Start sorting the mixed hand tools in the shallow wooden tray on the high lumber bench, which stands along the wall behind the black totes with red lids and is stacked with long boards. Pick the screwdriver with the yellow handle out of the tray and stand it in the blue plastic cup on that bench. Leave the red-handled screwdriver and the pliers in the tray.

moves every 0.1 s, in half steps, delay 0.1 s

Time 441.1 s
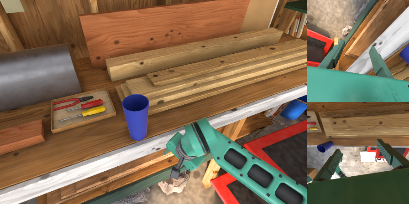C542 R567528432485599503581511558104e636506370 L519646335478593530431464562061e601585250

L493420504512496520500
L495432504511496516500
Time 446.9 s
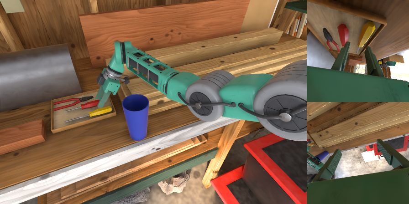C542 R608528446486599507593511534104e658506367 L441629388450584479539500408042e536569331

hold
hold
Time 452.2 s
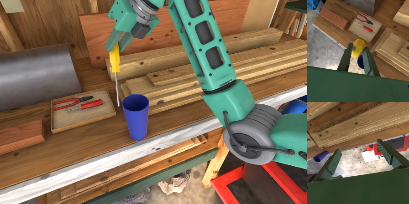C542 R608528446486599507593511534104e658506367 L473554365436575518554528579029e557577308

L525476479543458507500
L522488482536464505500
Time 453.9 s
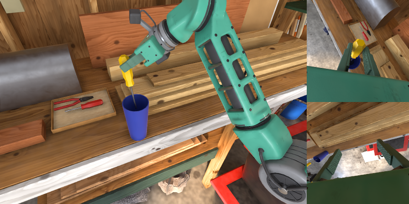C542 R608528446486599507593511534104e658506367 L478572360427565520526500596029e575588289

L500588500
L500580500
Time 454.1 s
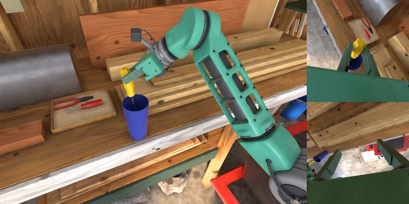C542 R608528446486599507593511534104e658506367 L478582360427565520526500596029e579589285

L502572499
L502558499
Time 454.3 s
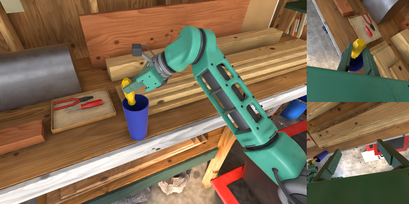C542 R608528446486599507593511534104e658506367 L478592360427565520526500596029e581589282

L500550500
L500536500
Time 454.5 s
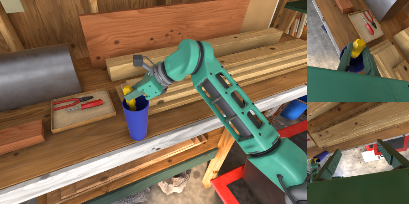C542 R608528446486599507593511534104e658506367 L478597360427565520526500596029e583590281

L500526500
L500512500
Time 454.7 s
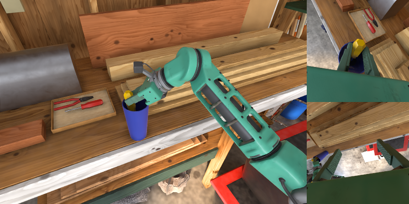C542 R608528446486599507593511534104e658506367 L478600360427565520526500596029e583590280

hold
hold
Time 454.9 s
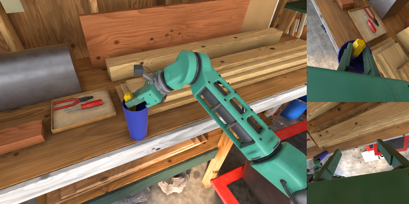C542 R608528446486599507593511534104e658506367 L478601360427565520526500596029e583590280

hold
L500500500500498500513
hold
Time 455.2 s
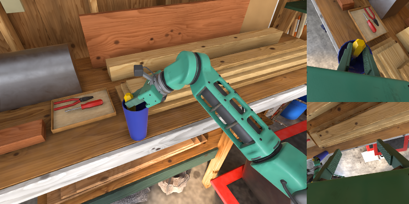C542 R608528446486599507593511534104e658506367 L478601360426565520526500597029e583590280

L500498500500500500500
L500498500
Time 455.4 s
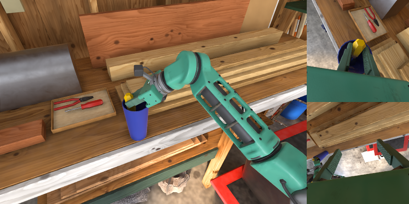C542 R608528446486599507593511534104e658506367 L478601360426565520526500597029e583590280

hold
hold
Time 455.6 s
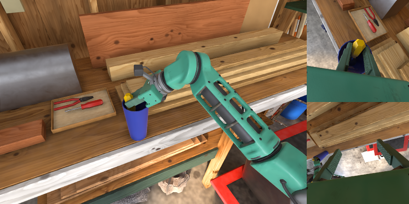C542 R608528446486599507593511534104e658506367 L478601360426565520526500597042e583590280

hold
hold
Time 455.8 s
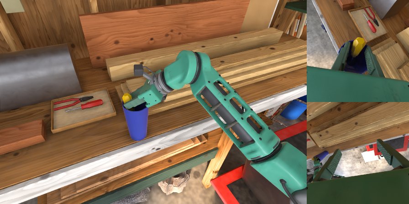C542 R608528446486599507593511534104e658506367 L478601360426565520526500597042e583590280

L506492498
L517476495
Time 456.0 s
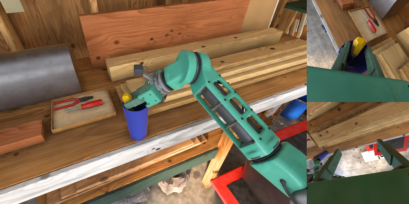C542 R608528446486599507593511534104e658506367 L479599360426565520526500597042e583590280

L531456492
L541442489
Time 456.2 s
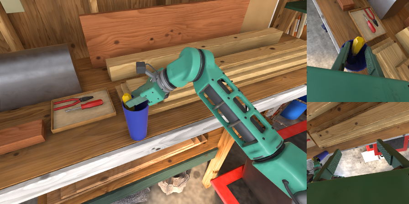C542 R608528446486599507593511534104e658506367 L482596359426565520526500597042e584589278

L544436488
L545434490
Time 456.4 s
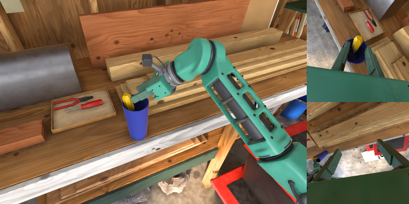C542 R608528446486599507593511534104e658506367 L488587357426565520526500597042e585588277

L541440489
L535448491
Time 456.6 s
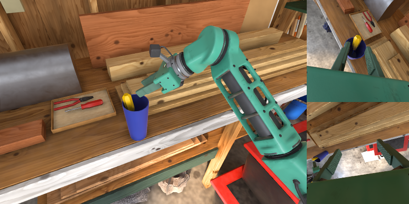C542 R608528446486599507593511534104e658506367 L492581356426565520526500597042e584587276

L529458492
L523468494
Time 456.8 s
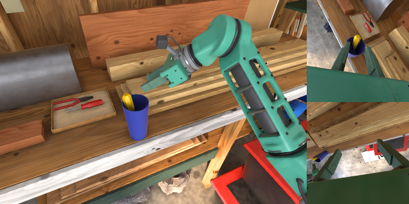C542 R608528446486599507593511534104e658506367 L495576356426565520526500597042e584587276

L515480496
L506490498
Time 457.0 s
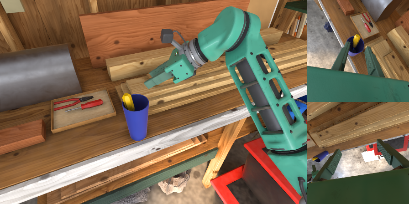C542 R608528446486599507593511534104e658506367 L496575355426565520526500597042e584586275

hold
hold
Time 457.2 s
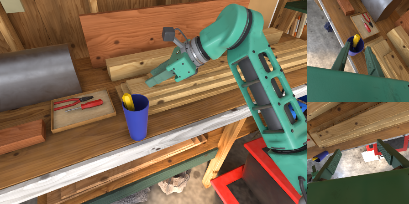C542 R608528446486599507593511534104e658506367 L496574355426565520526500597042e584586275

hold
hold
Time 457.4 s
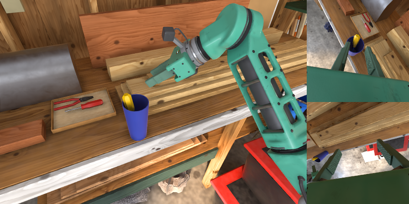C542 R608528446486599507593511534104e658506367 L496575355426565520526500597042e584586276

hold
hold
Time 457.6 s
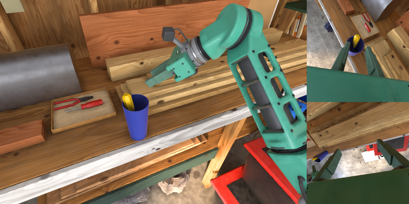C542 R608528446486599507593511534104e658506367 L496575355426565520526500597042e584586276

hold
hold
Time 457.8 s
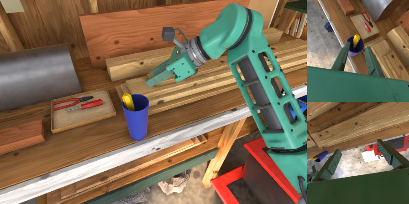C542 R608528446486599507593511534104e658506367 L496575355426565520526500597042e584586276

hold
hold
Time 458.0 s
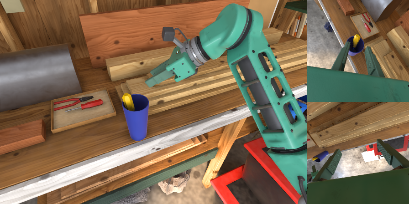C542 R608528446486599507593511534104e658506367 L496575355426565520526500597042e584586276

done
